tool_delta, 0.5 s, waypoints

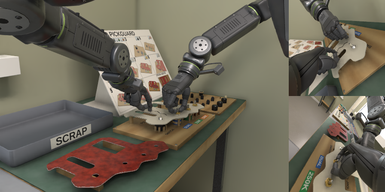R 94 243 698, -4 100 -3, -74 -5 -67, 3, tips 15 28 90, 15 51 90, 6 36 60, -8 33 53, -18 33 48. L -23 239 681, -7 99 13, -57 7 -82, 0, tips 28 -66 80, 25 -94 101, 5 -33 54, -8 -32 50, -19 -32 46. Base. Camera 273, 0 26 96, 100 -1 0

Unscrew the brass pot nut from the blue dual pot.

R501501501498507394497t500501499i500500500m500500499r500500499l501500498 L501507515492499502501t500500500i498532505m500500500r500500500l500500500 B500500500
